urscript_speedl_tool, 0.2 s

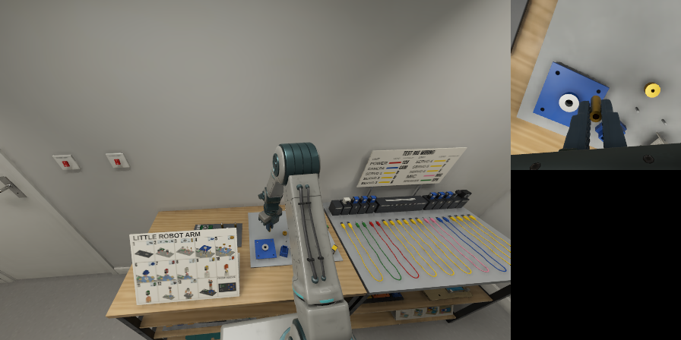R 73 734 546, 0 100 0, 82 0 58, 11. Base. Camera 858, 0 57 82, 100 0 0

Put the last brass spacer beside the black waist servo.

speedl(in_tool([0.144, -0.195, -0.027, 0.03, 0.02, -0.24]), a=5)
rq_move(254)
set_base([0.000, 0.000, 0.00])
